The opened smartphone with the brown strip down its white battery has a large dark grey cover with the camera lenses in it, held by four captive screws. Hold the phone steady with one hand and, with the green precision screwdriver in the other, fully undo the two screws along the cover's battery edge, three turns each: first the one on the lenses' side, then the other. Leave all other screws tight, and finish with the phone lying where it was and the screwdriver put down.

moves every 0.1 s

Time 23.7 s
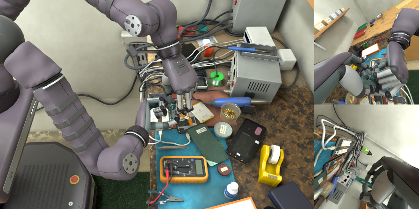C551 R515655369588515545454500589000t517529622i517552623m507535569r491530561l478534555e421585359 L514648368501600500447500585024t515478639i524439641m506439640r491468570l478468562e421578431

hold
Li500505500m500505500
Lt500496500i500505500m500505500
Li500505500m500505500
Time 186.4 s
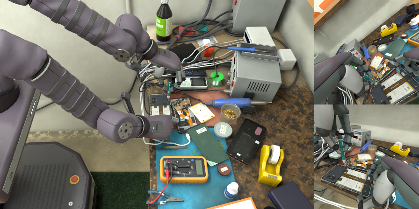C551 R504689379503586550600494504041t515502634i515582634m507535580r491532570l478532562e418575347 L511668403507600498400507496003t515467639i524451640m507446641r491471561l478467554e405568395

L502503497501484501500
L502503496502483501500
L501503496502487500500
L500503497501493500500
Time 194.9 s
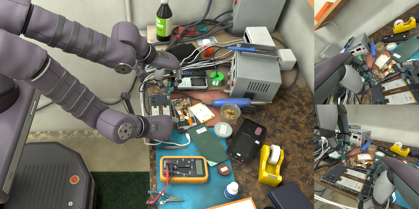C551 R504689379504586550600493504041t515502634i515581635m507535580r491532570l478532562e417575347 L511668403509600500404509474003t515467639i524451640m507446641r491471561l478467554e403575377

Ri499501500 L501498499
L501495497501503501500
L501491498500514501500
L501490498500526501500
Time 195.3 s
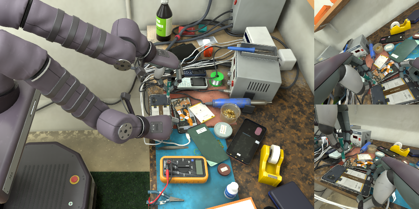C551 R504689379504586550600493504041t515502634i515582635m507535580r491532570l478532562e417575347 L511665402508600500402508483003t515467639i524451640m507446641r491471561l478467554e403573380

L502492502499534501500
L502495501499536500500
L502496501499536500500
L502497500500536499500e509500579
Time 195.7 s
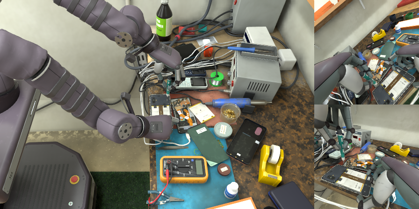C551 R504689379504586550600493504041t515502634i515582634m507535580r491532570l478532562e417575347 L511664403506600496404506526003t515467639i524451640m507446641r491471561l478467554e406564411

L502497501499538499500e512509569
L503498501499541500500
L503498501498547500500
L504499501498553500500
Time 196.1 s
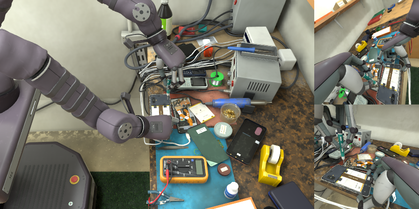C551 R504689379504586550600493504041t515502634i515582634m507535580r491532570l478532562e417575347 L511663403503600494430506571003t515467639i524451640m507446641r491471561l478467554e412570433

L505500501498559501500
L505501500498563501500
Ri501500500 L504503500498563501500
L503506500498561501500e550568486
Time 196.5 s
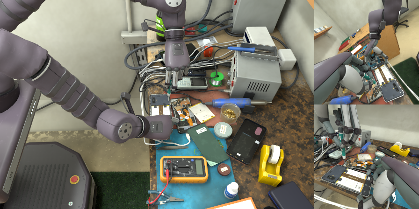C551 R504689379504586550600493504041t515502634i515582634m507535580r491532570l478532562e417575347 L512663403497600493498507600003t515467639i524451640m507446641r491471561l478467554e427588440

L503508500499554501500e544568474
Ri500500501 L503509501499545501500
L501508502500530501500
L501506501500516502500
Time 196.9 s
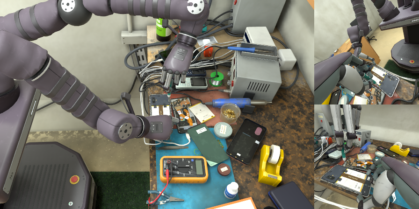C551 R504689379504586550600493504041t515502634i515581635m507535580r491532570l478532562e417575347 L512665403494600494547508588003t515467639i524451640m507446641r491471561l478467554e441610429

hold
hold
hold
hold
R501499500
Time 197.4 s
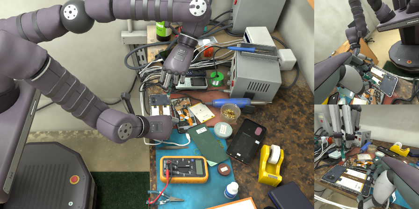C551 R504689379504586550600493504041t515502634i515581635m507535580r491532570l478532562e417575347 L512666403492600494549509587003t515467639i524451640m507446641r491471561l478467554e443614425

R501496500500500501500
R504495499500499504500
R507496497500499505500
R507500496500499504500i500500499 L502501500
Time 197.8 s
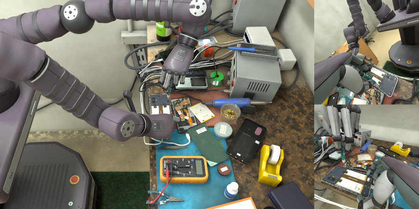C551 R505687379501587550600497504041t515502634i515582635m507535580r491532570l478532562e418574343 L512666403492600494549509587003t515467639i524451640m507446641r491471561l478467554e443615425

R504504498
R502506499500500501500
R501506500
R501505499
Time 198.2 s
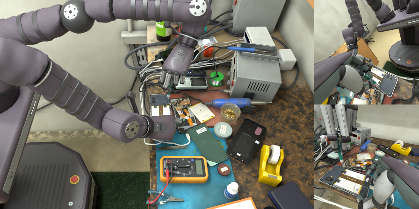C551 R505688378499587550600499505041t515502634i515581634m507535580r491532570l478532562e419574341 L512666403492600494549509587003t515467639i524451640m507446641r491471561l478467554e443614425

R501505500
hold
Ri499501501
hold
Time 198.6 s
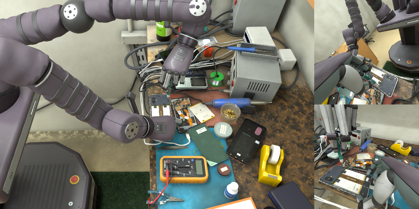C551 R505688378499587550600498505040t515502634i516580634m507535580r491532570l478532562e420575341 L512666403492600494549509587003t515467639i524451640m507446641r491471561l478467554e443614425

hold
Ri499503502 L504503499
L505506499
L505507499
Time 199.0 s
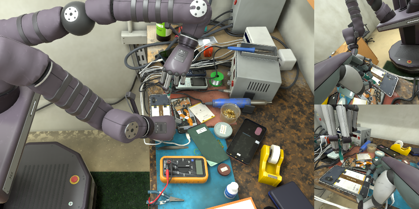C551 R505688378500587550600498505040t515502634i515580635m507535580r491532570l478532562e419575341 L512667403492600494549509587003t515467639i524451640m507446641r491471561l478467554e443616424

Rt500501500i499504501 L504507500
hold
Ri499505501
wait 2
Ri499505501
Ri499506501 L503503500
L503503500500496500500
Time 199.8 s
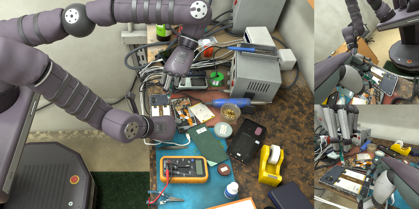C551 R505688378500587550600498505040t515503634i515580635m507535580r491532570l478532562e419575341 L512667403492600494549509587003t515467639i524451640m507446641r491471561l478467554e444617424

L502503500500489500500
L502503501501483500500
Rt500499499i499506500 L501503501500481500500
Ri499507500 L501502501500479500500
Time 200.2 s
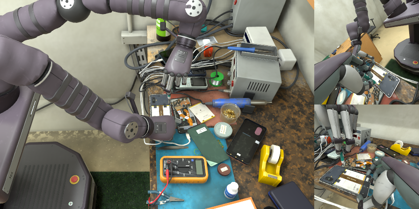C551 R505688378500587550600498505040t515503633i515580634m507535580r491532570l478532562e419575341 L513668403493600494534508594003t515467639i524451640m507446641r491471561l478467554e440608433

L500502501500477499500
Rt500500501 L500503500500474499500
Ri499507502 L499503500500472499500
L500502500500470500500
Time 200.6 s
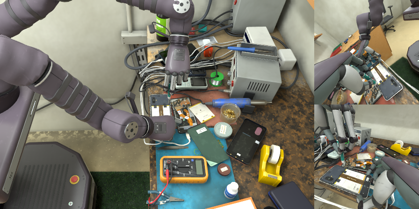C551 R505688378499587550600498505041t515502634i515581634m507535580r491532570l478532562e419575341 L512668403496600493503508600003t515467639i524451640m507446641r491471561l478467554e432596441

L500502500500467500500
L501502499501465500500
L500503499501462499500
L500503498501462499500
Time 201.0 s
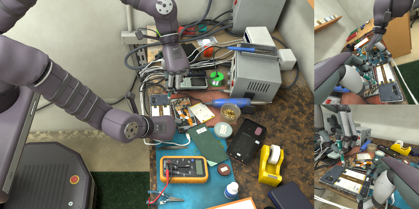C551 R505688378500587550600498505041t515502634i515581634m507535580r491532570l478532562e419575341 L512668403500600493461507592003t515467639i524451640m507446641r491471561l478467554e422583443

L499503499500464499500
L500502499500468500500
L501502499500472500500
L501502498501476500500
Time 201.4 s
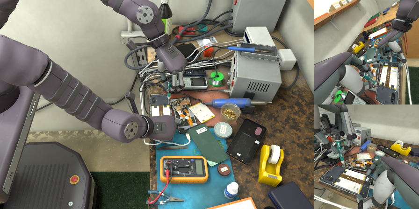C551 R505688378500587550600498505041t515502634i515581634m507535580r491532570l478532562e419575341 L512668403503600493426507567003t515467639i524451640m507446641r491471561l478467554e415573438

Ri498507502 L501503498501479499500
L500503498501482499500
Ri498508502 L501503498501484500500
Ri499508501 L501503498501485500500
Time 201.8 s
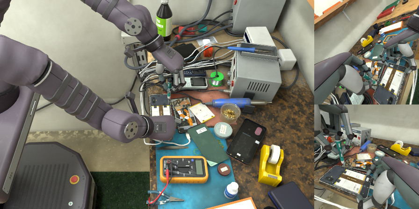C551 R505688378500587550600498505041t515502634i515581635m507535580r491532570l478532562e419575341 L511668403505600494412508547003t515467639i524451640m507446641r491471561l478467554e411568429

L502503498501485500500
L501503498501486500500
L502503498501486501500
L502504498501487501500
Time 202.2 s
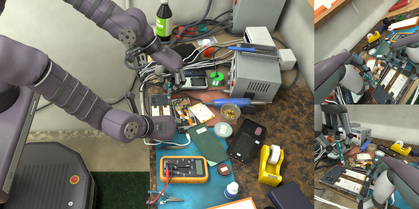C551 R505688378500587550600498505041t515502634i515581635m507535580r491532570l478532562e419575341 L512668403507600495405508530003t515467639i524451640m507446641r491471561l478467554e409566419

Ri499508501 L502504497501487501500
L501503497501487500500
L501503497501486500500
L501503498501486500500
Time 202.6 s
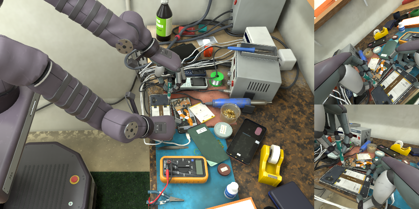C551 R505688378500587550600498505041t515502634i515581635m507535580r491532570l478532562e419575341 L512668403507600496401508513003t515467639i524451640m507446641r491471561l478467554e407566406

Ri499509501 L502503498501486501500
L502504498501486501500
L502504497501485501500
L501504496502485501500
